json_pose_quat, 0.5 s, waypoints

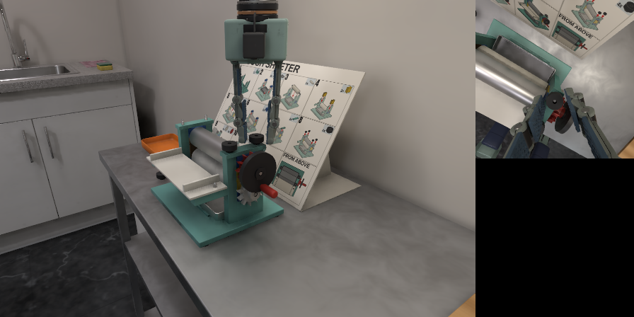R 510 63 983, 0 0 -100, 74 -67 0, 36. Base. Camera 186 -389 1171, 49 78 -40, 84 -54 -2
{"arm": {"position": [0.510, 0.063, 0.983], "rotation": [0.001, -0.913, -0.408, 0.000], "gripper": 0.036}, "base": [0.000, 0.000, 0.000]}

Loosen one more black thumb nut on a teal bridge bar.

{"arm": {"position": [0.509, 0.062, 0.984], "rotation": [0.001, -0.920, -0.391, 0.000], "gripper": 0.000}}
